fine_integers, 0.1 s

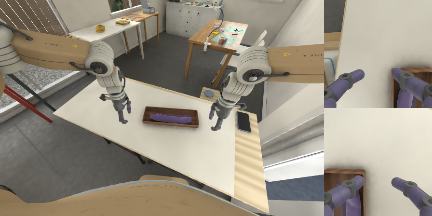R 397 -209 132, 0 0 -100, -100 1 0, 40, tips 0 -29 146, 0 28 147. L 396 212 132, 0 -1 -100, 100 -1 0, 40, tips 0 29 146, 0 -28 147. Base. Camera 93 7 598, 62 6 -78, 9 -100 0
39710,-20866,13249,-22113,22267,-3,4011,0,-2871,14585,0,2800,14671,39596,21200,13165,22220,22103,-82,4015,0,2874,14611,0,-2801,14662,0,0,0

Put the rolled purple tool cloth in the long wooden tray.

39726,-20809,13220,-22129,22278,7,4000,0,-2869,14590,0,2864,14653,39623,21209,13139,22232,22118,-90,4007,0,2873,14616,0,-2791,14667,-3,-1,2
